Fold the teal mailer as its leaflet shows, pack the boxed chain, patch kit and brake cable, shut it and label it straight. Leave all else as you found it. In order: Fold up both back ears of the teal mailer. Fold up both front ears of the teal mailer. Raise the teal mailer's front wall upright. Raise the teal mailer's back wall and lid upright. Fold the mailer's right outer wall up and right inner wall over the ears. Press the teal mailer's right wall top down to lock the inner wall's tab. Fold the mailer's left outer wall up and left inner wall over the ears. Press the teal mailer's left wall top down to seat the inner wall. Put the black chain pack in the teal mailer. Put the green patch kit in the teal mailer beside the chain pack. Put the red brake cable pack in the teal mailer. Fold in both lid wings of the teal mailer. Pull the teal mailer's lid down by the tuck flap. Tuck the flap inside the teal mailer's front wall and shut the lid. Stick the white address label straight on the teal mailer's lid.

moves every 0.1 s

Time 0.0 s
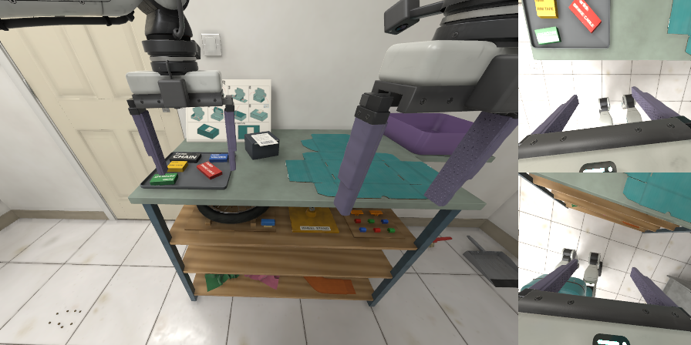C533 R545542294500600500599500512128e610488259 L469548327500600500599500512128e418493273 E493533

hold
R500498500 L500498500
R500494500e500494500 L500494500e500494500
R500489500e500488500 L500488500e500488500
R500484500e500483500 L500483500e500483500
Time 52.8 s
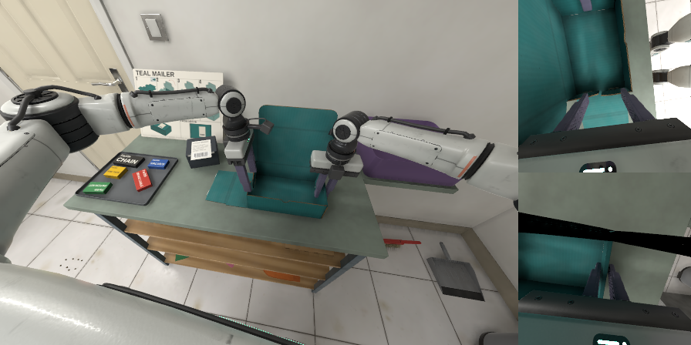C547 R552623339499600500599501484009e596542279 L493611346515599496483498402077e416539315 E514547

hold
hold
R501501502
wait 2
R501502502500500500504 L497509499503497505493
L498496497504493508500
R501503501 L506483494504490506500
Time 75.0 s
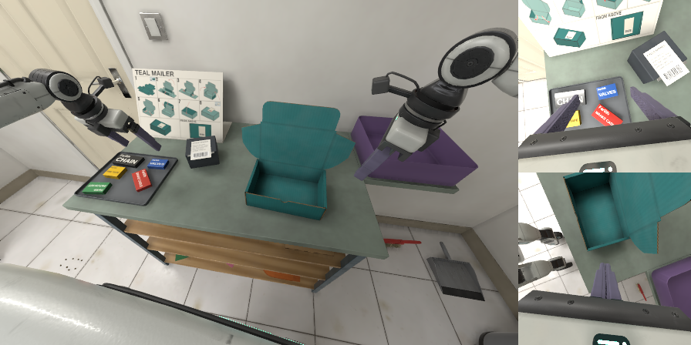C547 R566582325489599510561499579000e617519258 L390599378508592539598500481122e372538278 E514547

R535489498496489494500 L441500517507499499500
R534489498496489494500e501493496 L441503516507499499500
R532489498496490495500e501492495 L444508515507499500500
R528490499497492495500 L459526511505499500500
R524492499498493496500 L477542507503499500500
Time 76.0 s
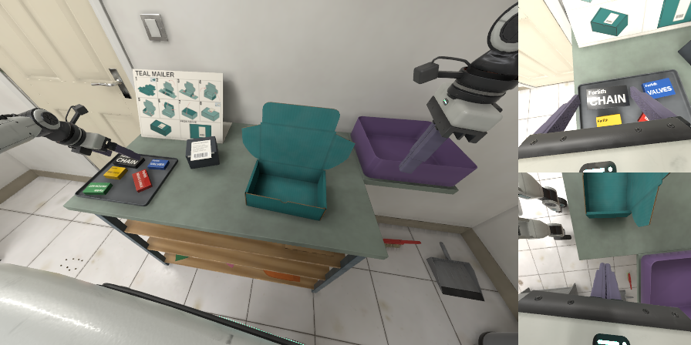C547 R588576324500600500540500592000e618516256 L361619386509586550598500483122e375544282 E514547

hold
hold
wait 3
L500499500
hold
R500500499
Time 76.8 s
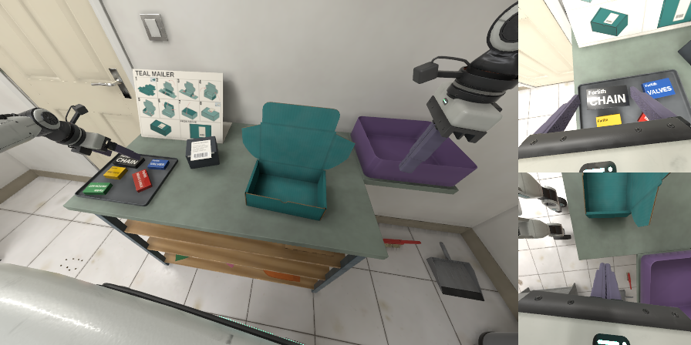C547 R588575324500600500540500592000e618516256 L361619386509586550598500483122e375544281 E514547

hold
hold
L502507499500502500500
L504513497500504500500
L502516498
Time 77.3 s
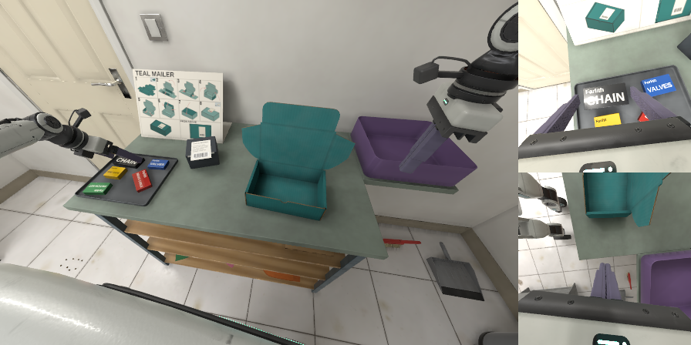C547 R588575324500600500540500592000e618516256 L362623385510586549598500479122e375545282 E514547

L500515500
L501509500
hold
hold
L499500500500500500484
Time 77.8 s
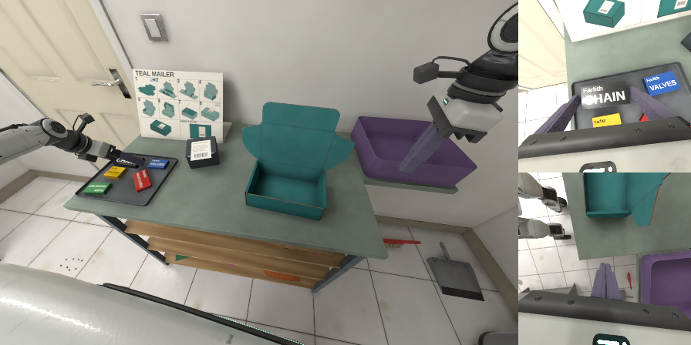C547 R588575324500600500540500592000e618516256 L362626385510586549598500479122e375547282 E514547

hold
hold
hold
L500500500500500500494
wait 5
L500498500
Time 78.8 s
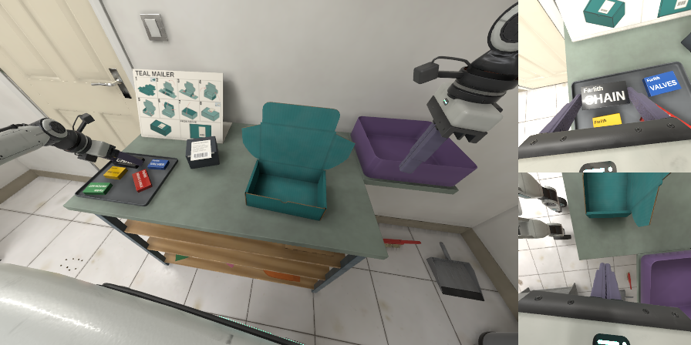C547 R588575324500600500540500592000e618516256 L362626385510586549598500479109e376547282 E514547

L500487500
L500473500
L502456500
R500500500 L507445499
L525452494
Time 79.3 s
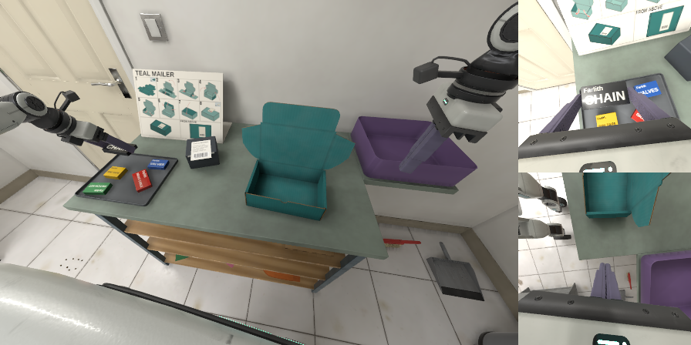C547 R588575324500600500540500592000e618516256 L364606384510587549598500480109e373541278 E514547

L543467489
L555483487500501500500
L561495486
L563501485
L563500484
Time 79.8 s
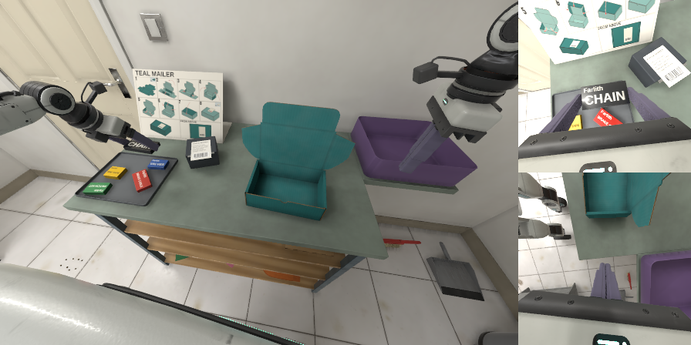C547 R588575324500600500540500592000e618516256 L396600376509587549598501479109e369538271 E514547

L563499484
L563499485500501499500
Re500500499 L563500485e507500516
L563500484e510499521
L562498485500501499500e514502524
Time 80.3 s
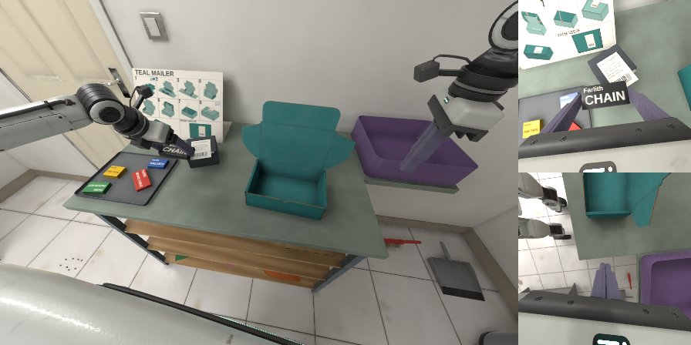C547 R588575324500600500540500592000e618516256 L431599368510586549598501478109e372538278 E514547

L562500485e518502529
L562500485
L562499485500501499500
L563500485
L563500487
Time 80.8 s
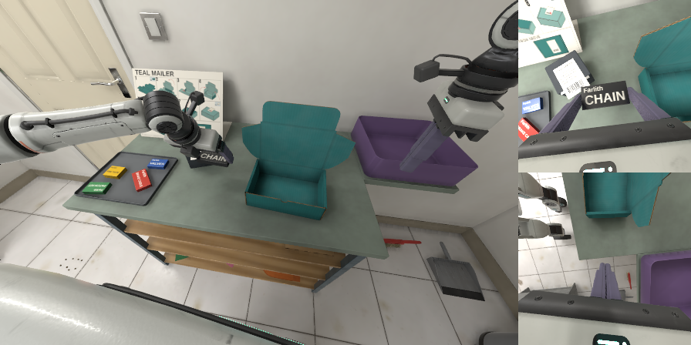C547 R588575324500600500540500592000e618516256 L466599360511587549597500477109e386540297 E514547

L563500489e545500536
L563500490500501499500
L563500491
L563500492500501500500
L563500492e559501519
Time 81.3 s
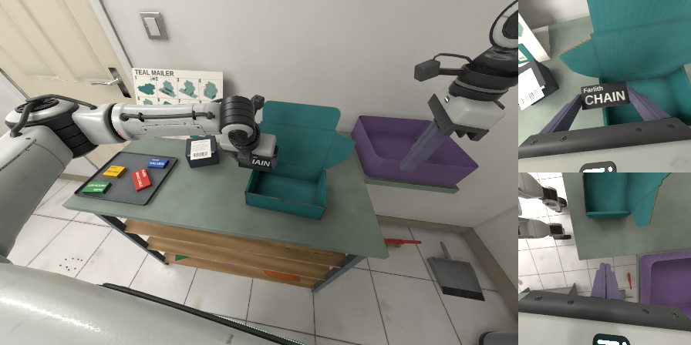C547 R588575324500600500540500592000e618516256 L501599355511587548597500477109e416542314 E514547

L564501492e561499514
L562501493
L558501493500501499500
L547498495
L532500496501501499500
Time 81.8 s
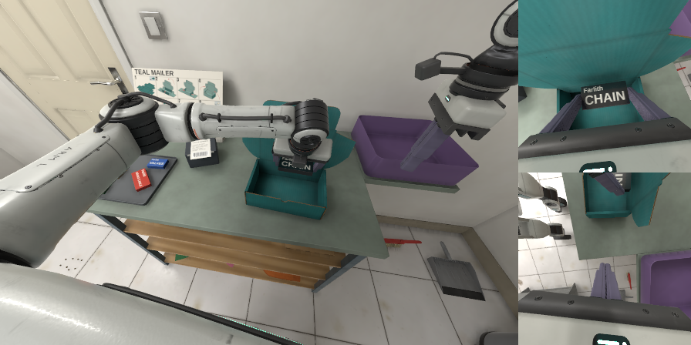C547 R588574324500600500540500592000e618516256 L532600351512587548597500476109e447542318 E514547

L516499498
hold
hold
hold
L500500500
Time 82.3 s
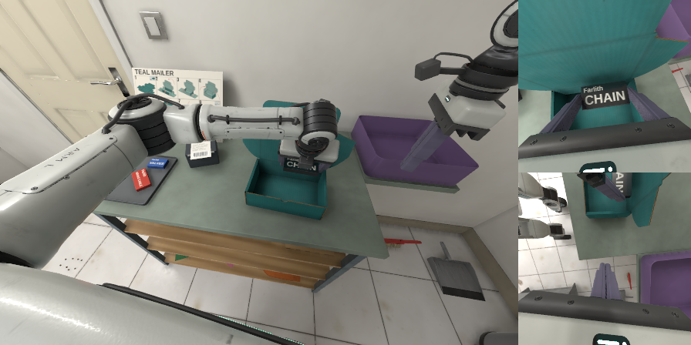C547 R588574324500600500540500592000e618516256 L534600351513586549597500476109e450542317 E514547

L500505500
L500514499
L499525498e501508499
L499534497
L499538497500499500500
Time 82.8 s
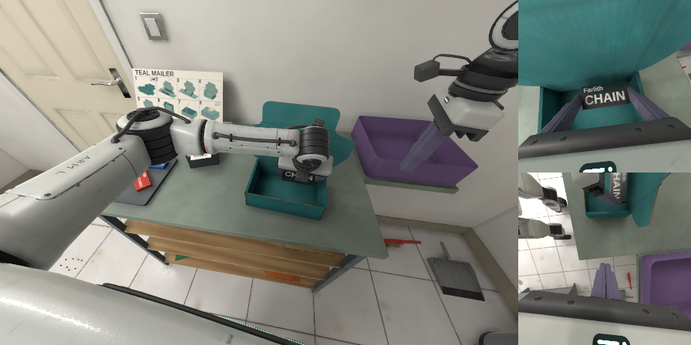C547 R588575324500600500540500592000e618516256 L534613350512587549597500476109e451547317 E514547

L499537497
L499528498
L499519499
L500511499
hold
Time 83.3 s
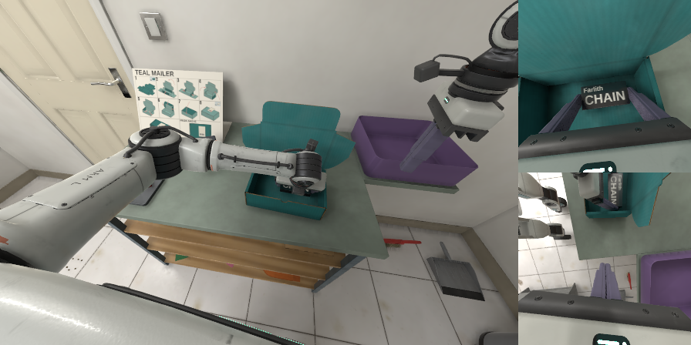C547 R588575324500600500540500592000e618516256 L533625349512587549597500477109e451555315 E514547

hold
L500499500
hold
L500500500500500500510
hold
L500500500
hold
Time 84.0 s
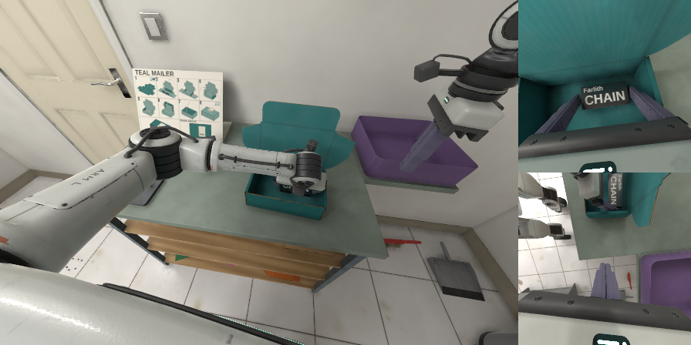C547 R588575324500600500540500592000e618516256 L534625350512587549597500477119e451555315 E514547

hold
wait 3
L500493500
L500482500
L500467500e499481504
L500452500e499473505
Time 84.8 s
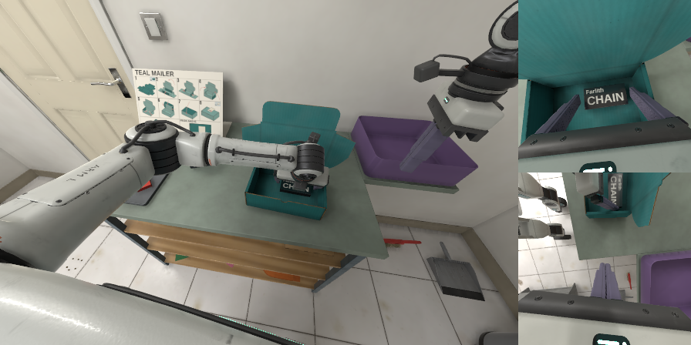C547 R588575324500600500540500592000e618516256 L534618350512586549597500477119e451551316 E514547

L488450498498500501500e488472506
L469460495495499502500
L453475493493498502500
L443490492492498502500
L438500491491498502500
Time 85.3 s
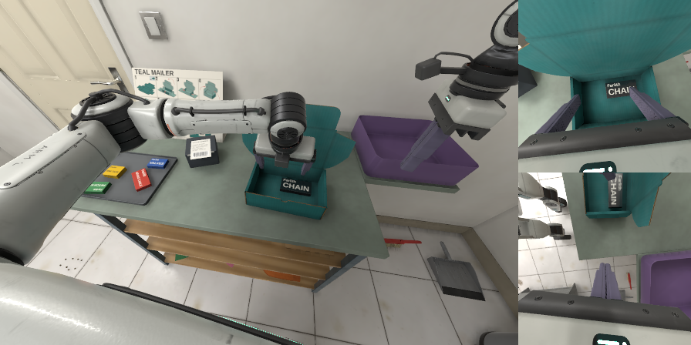C547 R588574324500600500540500592000e618516256 L515598347509591541598500478119e434541318 E514547

L436503490490498502500e445499490
L436503490490497502500e446495486
L436503490490497503500
L436502491490498503500
L436501492491498502500
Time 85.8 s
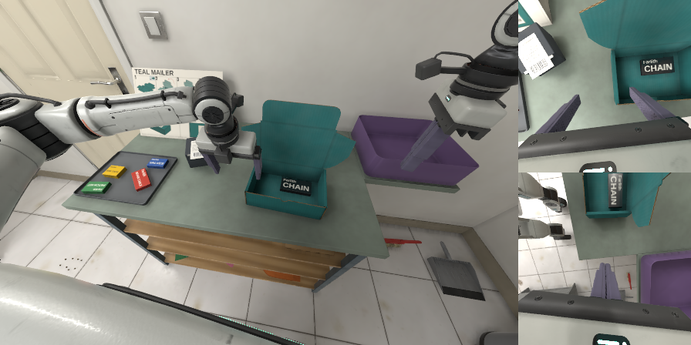C547 R588574324500600500540500592000e618516256 L480599342505597525598500482119e403540309 E514547

L436502495494497502500
L436501498496497502500
L437501501497498501500e460493463
L438501504498498501500
L438500505499497501500
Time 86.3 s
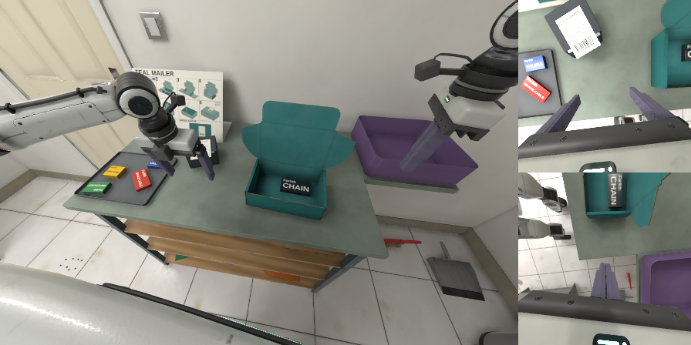C547 R588575324500600500540500592000e618516256 L445600341503598518599500486119e380539289 E514547

L438500505
L437500505500497501500
L438500505500497500500
L438500505500498500500
L438500506500498501500
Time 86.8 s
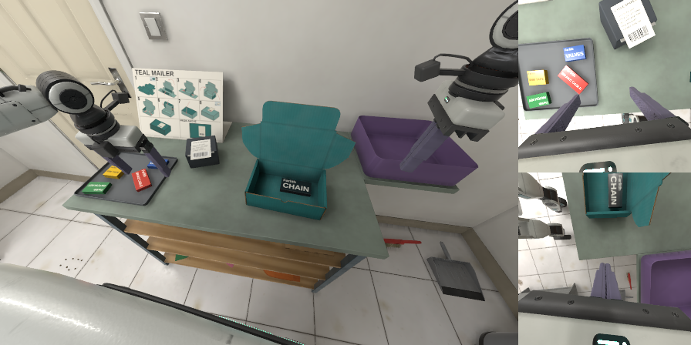C547 R588575324500600500540500592000e618516256 L410600344502598517600499491119e368537269 E514547

L438500506500497501500
L438500505
L438500505501498501500
L438500505501497501500
L438502505500497501500
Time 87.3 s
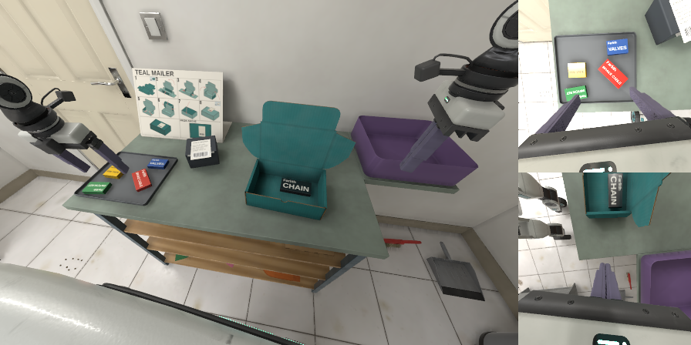C547 R588575324500600500540500592000e618516256 L375600347501598518600499496119e365535260 E514547

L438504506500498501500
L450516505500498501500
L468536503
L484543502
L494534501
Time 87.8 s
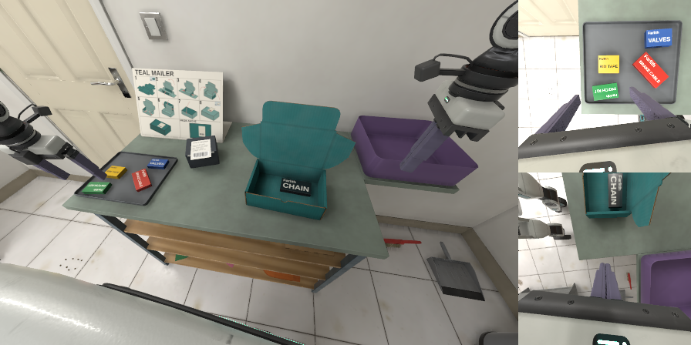C547 R588575324500600500540500592000e618516256 L352613348501599517600500499119e366537264 E514547

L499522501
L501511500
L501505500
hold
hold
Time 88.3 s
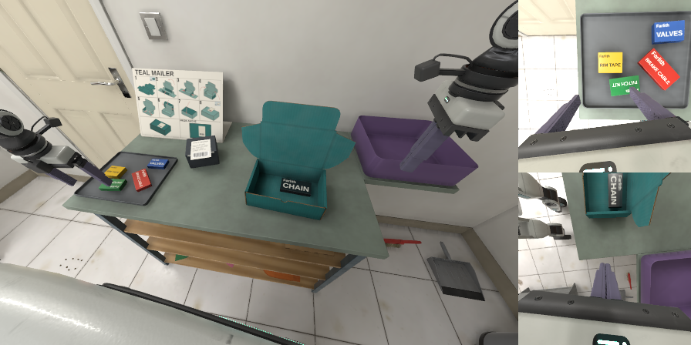C547 R588575324500600500540500592000e618516256 L351619349500598517600500499119e366538265 E514547

hold
L511500502500500500468
L521502504
L524505505500501500500
L522509504
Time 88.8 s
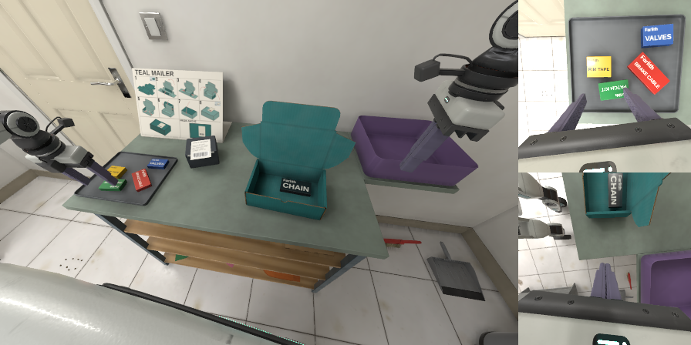C547 R588575324500600500540500592000e618516256 L360621350500598517600500498087e367538265 E514547

L514514502
L505517501
L501513500
hold
hold
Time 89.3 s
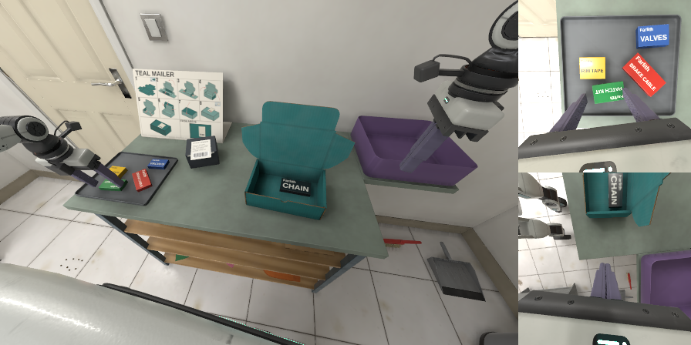C547 R588575324500600500540500592000e618516256 L362623351502598518600498498086e367539267 E514547

hold
L500502500
L501495500
L504495502
L508499503
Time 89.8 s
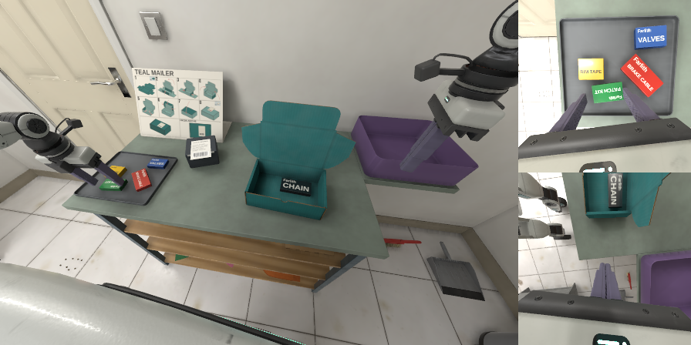C547 R588575324500600500540500592000e618516256 L364622351501599517600500498087e367538266 E514547

L507508503
L502515502
L499511500
hold
hold
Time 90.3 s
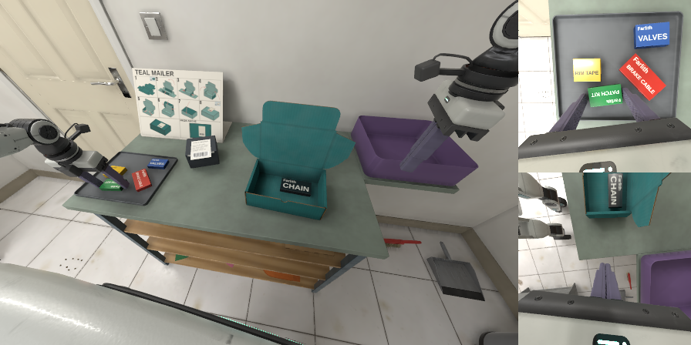C547 R588575324500600500540500592000e618516256 L365626352500598517600500498087e367539268 E514547

hold
L500500500500501500484
hold
hold
hold
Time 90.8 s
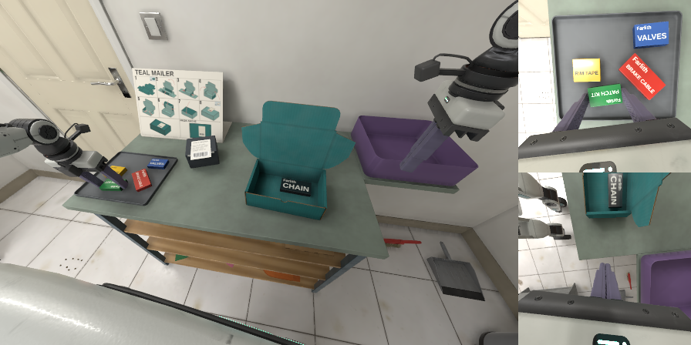C547 R588575324500600500540500592000e618516256 L365626352500598517600500497074e367539267 E514547

hold
L500500500500499500495
hold
hold
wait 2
L500498500
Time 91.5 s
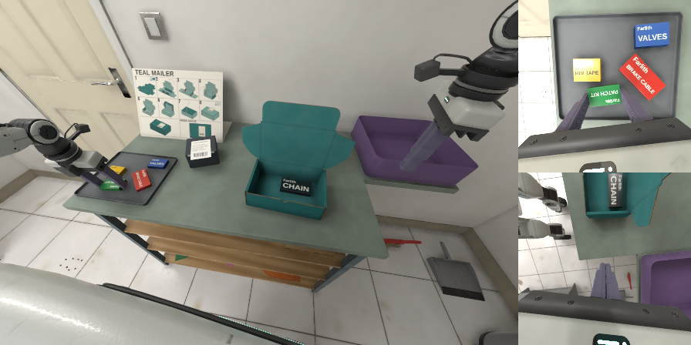C547 R588575324500600500540500592000e618516256 L365626351500598517600500498073e367539267 E514547

L500489500
L500476500
L501460500
L505450500
L520454498500501500500
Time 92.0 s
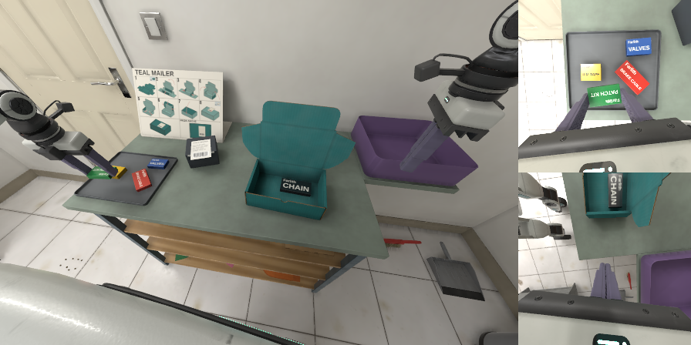C547 R588575324500600500540500592000e618516256 L367607351500598518600500498073e366537265 E514547

L538465496500502500500
L551481494500502500500
L558494493499502499500
L561500494499503499500
L561501494
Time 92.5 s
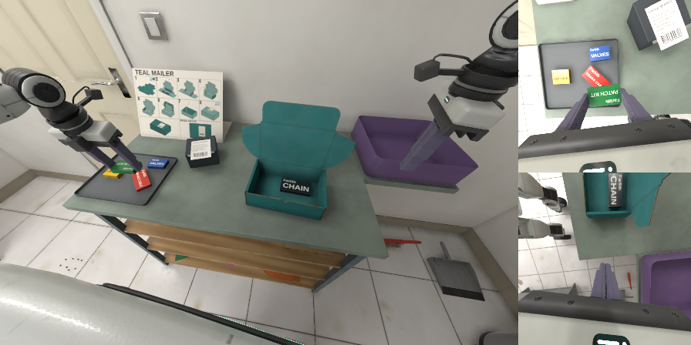C547 R588575324500600500540500592000e618516256 L397600348500598518600501493073e367537266 E514547

L561501493500502499500
L561501493500503499500
L560501494e513506528
L560500494499502500500e517505532
R500500500 L561499494500503500500e521506534
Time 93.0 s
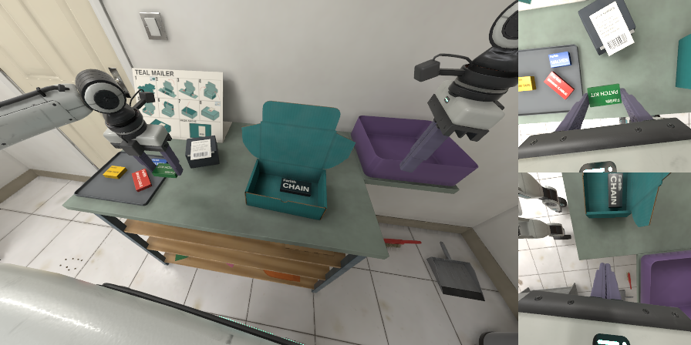C547 R588575324500600500540500592000e618516256 L431600345501598518599501489073e374540280 E514547

L561500493500503499500e525506535
L560501493500502499500e528505535
L560500494500502499500
L561500493500503499500
L561500493
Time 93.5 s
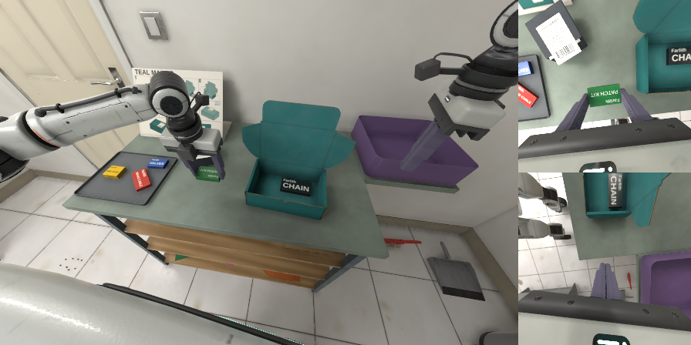C547 R588574324500600500540500592000e618516256 L465600341502598517599500485073e391543301 E514547

L560501494500502500500
L560501494500503500500
L560501494500503499500
L560501493500502499500e551500518
L561501493500502499500e553498514
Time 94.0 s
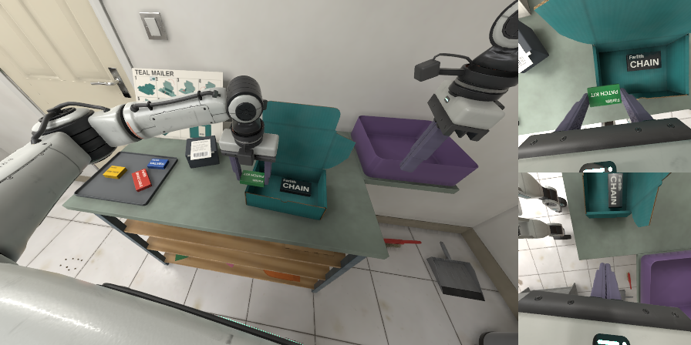C547 R588575324500600500540500592000e618516256 L499601337503599517598500481073e420546315 E514547

L561501494501503499500e556498510
L559501494
L555500494500502499500
L543500495500502499500
L529501497
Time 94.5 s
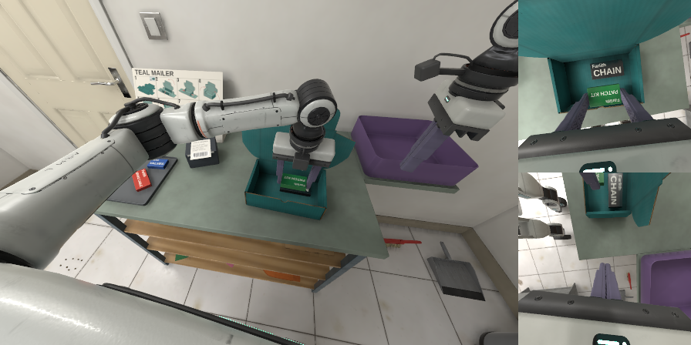C547 R588574324500600500540500592000e618516256 L527601334503599517597500477073e449545317 E514547

L515501499
L504500499500501500500
hold
hold
L500509501
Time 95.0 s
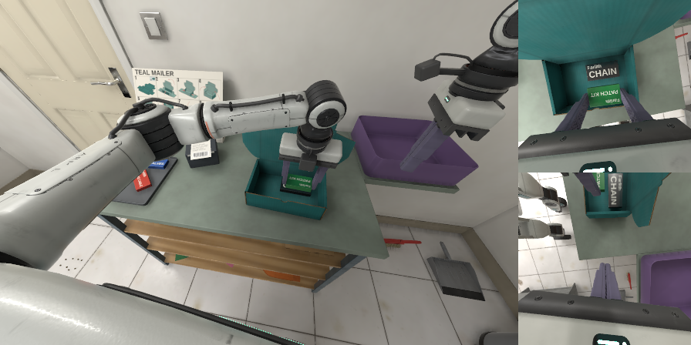C547 R588574324500600500540500592000e618516256 L530601334504598517597500476073e453545317 E514547

L500520501
L499532500
L499539501e496518497
L500539501e497516497
L500533500e498514497
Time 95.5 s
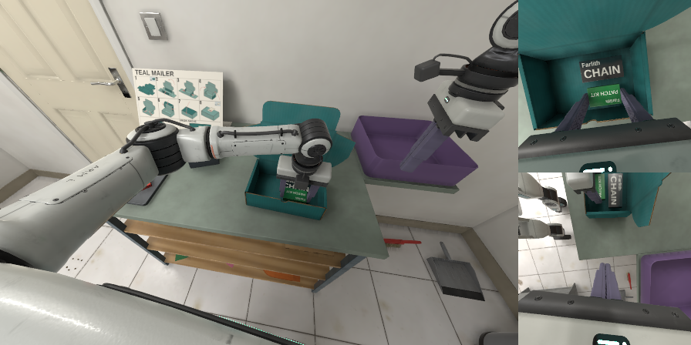C547 R588575324500600500540500592000e618516256 L529620334504599517597500476073e452553316 E514547

L500525500
L500516500500501499500
hold
L500502500
hold
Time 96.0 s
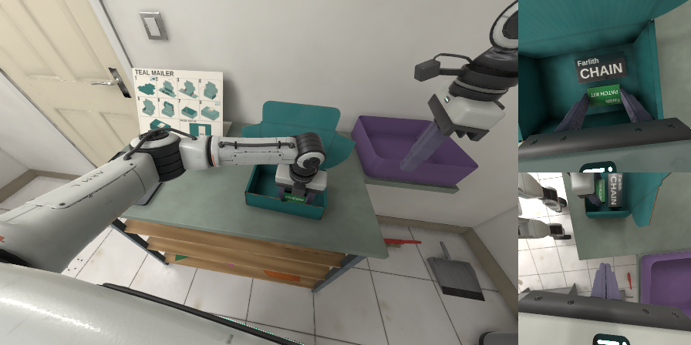C547 R588575324500600500540500592000e618516256 L529626334505598517597500476073e452557315 E514547

hold
L500500500500500500511
hold
hold
hold
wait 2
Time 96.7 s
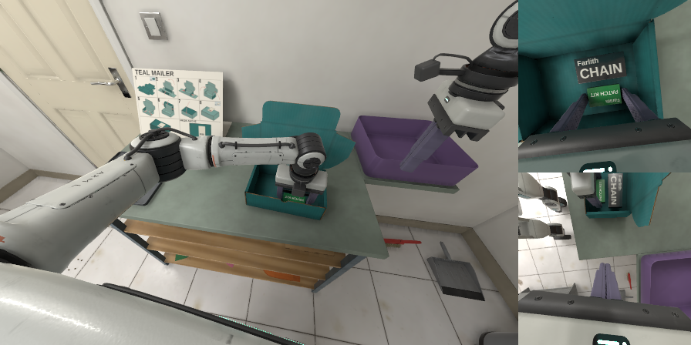C547 R588575324500600500540500592000e618516256 L530626334505598517597500476084e452557315 E514547

L500498500
L500487500
L500473500
L499458500
L496448501500499501500
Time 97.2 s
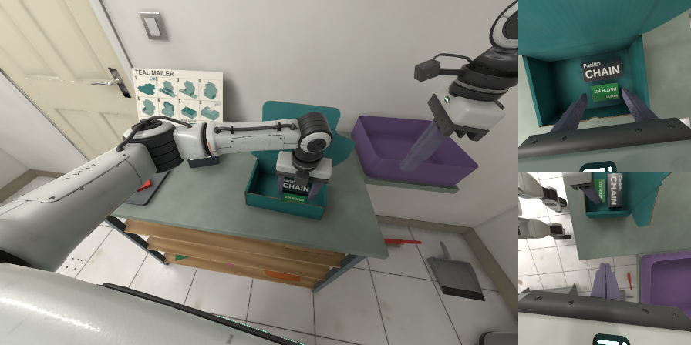C547 R588575324500600500540500592000e618516256 L529612334505598517597500476084e451552316 E514547

L480454506500497501500e484474506
L460468512500495500500
L446484516500493500500
L441495517499492500500
L439500517499492501500
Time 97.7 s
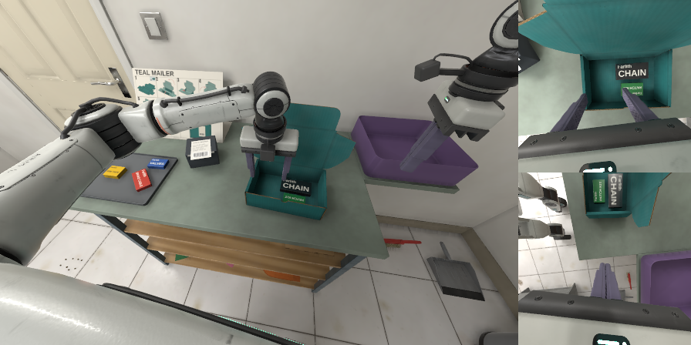C547 R588575324500600500540500592000e618516256 L504600341503598517599500487084e432545317 E514547

L438501518500492501500
L438501517500492500500e449497486
L438500516500492500500
L438500515500490501500
L438501513499489501500
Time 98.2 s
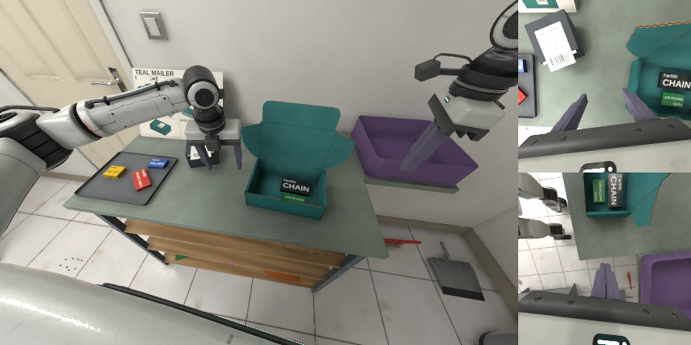C547 R588574324500600500540500592000e618516256 L469600350499598518600500505084e404544309 E514547

L437500511499489501500
L437500508500488500500
L437500507500487500500e467493473
L436500507500487501500
L436500506500487501500
